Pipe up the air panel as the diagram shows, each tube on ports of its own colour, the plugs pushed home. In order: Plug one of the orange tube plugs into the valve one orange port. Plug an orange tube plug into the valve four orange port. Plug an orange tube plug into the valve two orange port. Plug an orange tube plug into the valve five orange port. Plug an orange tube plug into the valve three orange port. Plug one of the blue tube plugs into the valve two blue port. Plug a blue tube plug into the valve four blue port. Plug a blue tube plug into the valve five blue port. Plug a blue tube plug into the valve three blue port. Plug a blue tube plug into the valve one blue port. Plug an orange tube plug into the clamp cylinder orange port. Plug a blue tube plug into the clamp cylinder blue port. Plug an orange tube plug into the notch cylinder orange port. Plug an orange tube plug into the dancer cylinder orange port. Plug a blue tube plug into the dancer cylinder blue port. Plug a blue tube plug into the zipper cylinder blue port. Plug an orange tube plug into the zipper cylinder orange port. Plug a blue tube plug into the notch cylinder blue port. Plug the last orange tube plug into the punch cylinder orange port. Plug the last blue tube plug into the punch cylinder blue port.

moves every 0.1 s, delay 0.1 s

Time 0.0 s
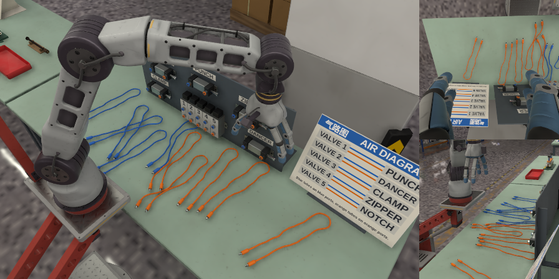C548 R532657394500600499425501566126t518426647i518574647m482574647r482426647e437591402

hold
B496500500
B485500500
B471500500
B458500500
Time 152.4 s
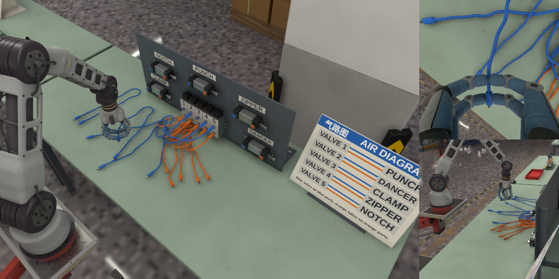C548 R405743483502600492595500532000t518492630i518508629m482511631r482488631e379614427

R547487499500449500500
R548493499500450500500
R549496499500450499500
R549497499500450499500
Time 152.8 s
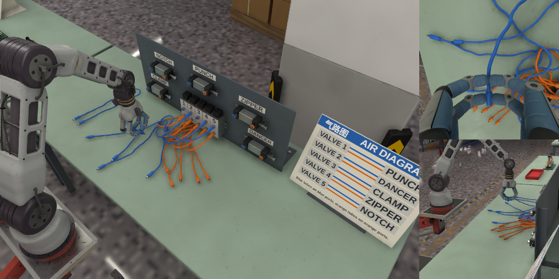C548 R426737483507600496547501588000t519492630i518507629m482511631r482488631e386613423

R548497499501451499500i500479485
R547499500501452500500
R547501502500453499500
R545506506500458499500
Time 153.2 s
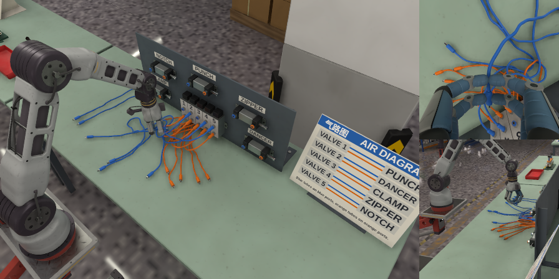C548 R447737482508600502475500597000t519492631i518507629m482511631r482488631e395615422

R541511511500464499500i500479485
R537517516500472500500
R532518519501479500500t500514489i500483488m500474482r500527481
R526516519501486499500
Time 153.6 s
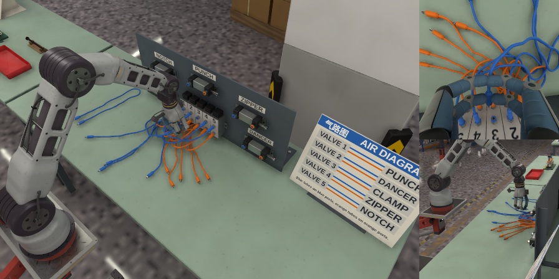C548 R465742488506600506432500574000t518493630i518504627m482511631r482488631e407624427

R520512518500493499500i500482487
R513508515500497499500
R508505510r500527480
R504501506501499500500
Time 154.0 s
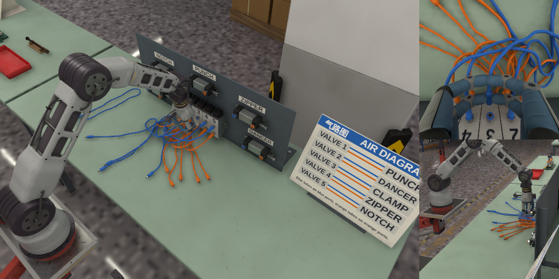C548 R473747495507600506425501566000t518494630i518504628m482511632r482488632e414633433

R502500503
hold
hold
hold
hold
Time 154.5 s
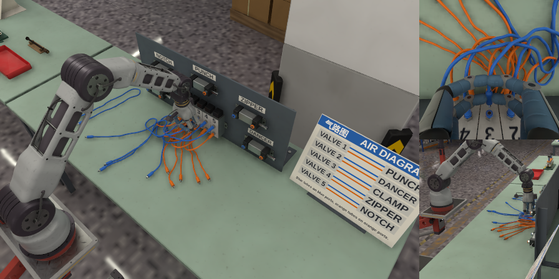C548 R473747496506600507425500566000t518494630i518504628m482511632r482488632e415633434

hold
hold
hold
R498497498500503500500t500514489
R495492494500508500500
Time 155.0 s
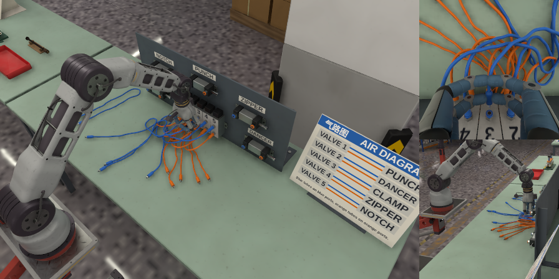C548 R473747496506600507425500566000t518494630i518504628m482511632r482488632e415633434

R489481487500517500500
R482474482499526500500
R475477482499532500500
R470487486499535501500
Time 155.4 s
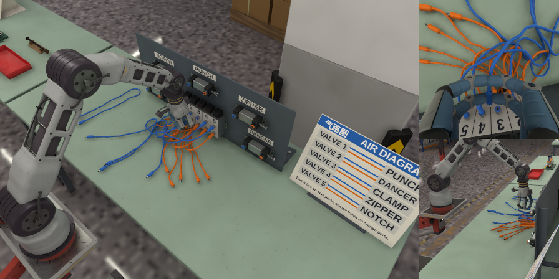C548 R466738489509600504454500589000t518494630i518504628m482511632r482488632e407624427

R464499492500537501500
R459509497500538500500r500527480
R457513498499538500500m500473480
R457514498499538501500
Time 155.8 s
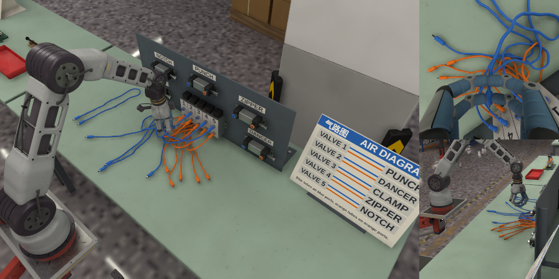C548 R448740487510600499509500600000t518494630i518504628m482511632r482488632e398620427

R458514499500538501500
R458514499500538500500
R458514498499538500500
R458513498500538501500
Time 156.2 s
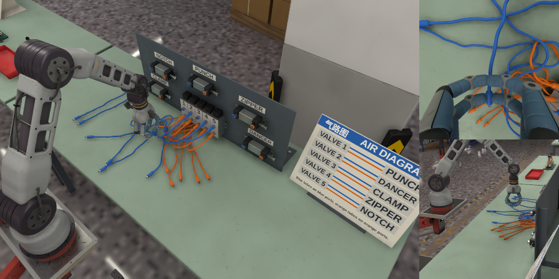C548 R432745486508600495556500583000t518494630i518504628m482511632r482488632e393619429

R458513499500539501500
R458514499500539500500
R458515498500538500500
R458513498500538500500
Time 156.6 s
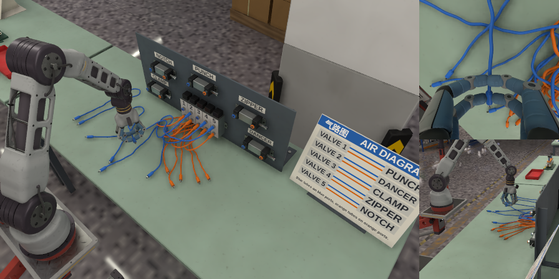C548 R411752486503600492595500532000t518494630i518504628m482511632r482488632e385619433

R458513498500538500500
R459514498500538500500
R459514498500537501500
R461515499501535501500
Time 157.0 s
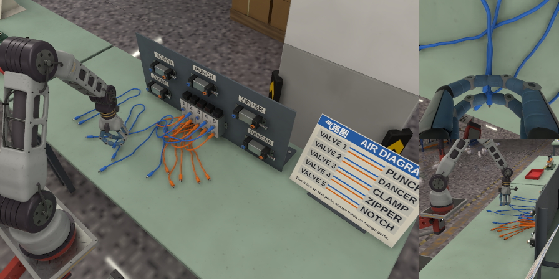C548 R395758485499600491598500482000t518494630i518504628m482511632r482488632e380619436

R471518499500527500500
R482521499500517500500
R491521499500509500500
R497516500
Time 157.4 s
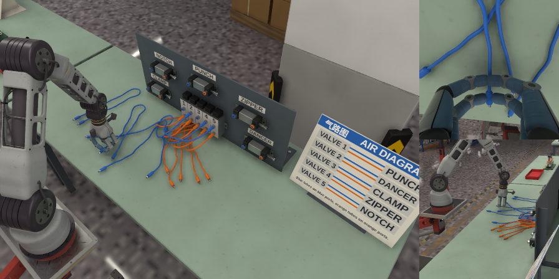C548 R383766485496600493586500449000t518494630i518504628m482511632r482488632e376622441

R500511500
R501505500i500482487
Rt500509493i500488492m500480486r500520486
R500501500t500498497i500502499m500494494r500506494
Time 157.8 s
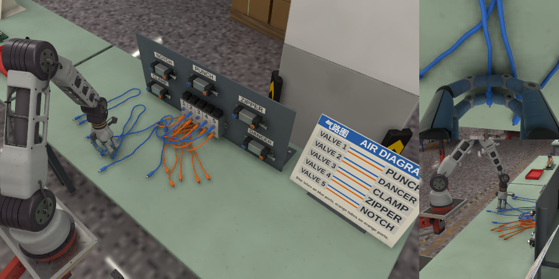C548 R383770485496600493586500448000t518494630i518504628m482511632r482488632e376625445

Rt500490500i500512502m500504498r500496498
R500500500t500490501i500514503m500506498r500494498
Ri500515505m500507500r500493500
Ri500512504m500504501r500496501
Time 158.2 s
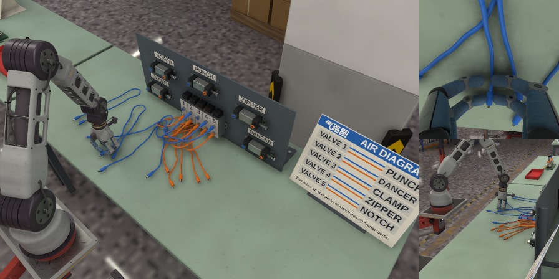C548 R383770485496600493586500449012t518485630i518513628m482515630r482485630e376625445

hold
Ri500508503m500499500
Rr500501500
R500502500
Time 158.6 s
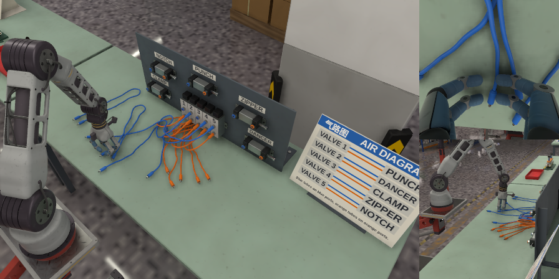C548 R383770485496600493586500449019t518483631i518518630m482518631r482482631e376625444

Ri500505503
R500503500i500504504m500498500
hold
R500504500i500503504
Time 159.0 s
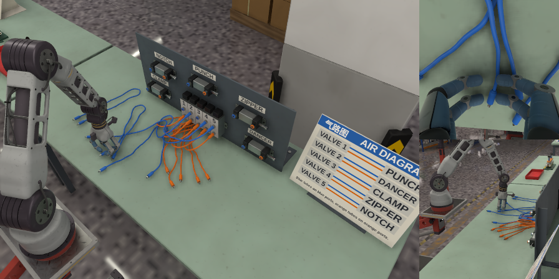C548 R383770485496600493586500448020t518483631i518519629m482518631r482483631e376625445

Rm500498499
Ri500503505
hold
hold
